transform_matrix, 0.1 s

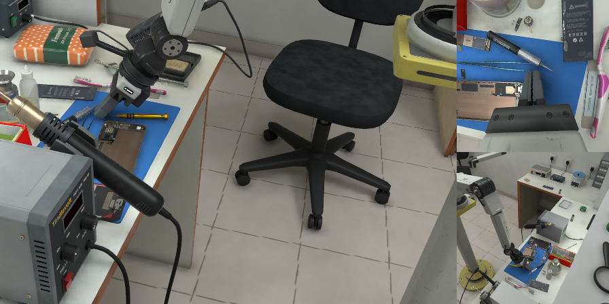R 647 -17 17, 57 17 -80, 28 -96 0, 1. Camera 297 784 581, 11 -80 -59, -97 -21 11
matrix: 0.767 0.284 0.575 0.647 0.227 -0.959 0.170 -0.017 0.600 0.000 -0.800 0.017; gripper: 0.001

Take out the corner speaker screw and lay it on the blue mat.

matrix: 0.767 0.284 0.575 0.651 0.227 -0.959 0.170 -0.016 0.600 0.001 -0.800 0.017; gripper: 0.005
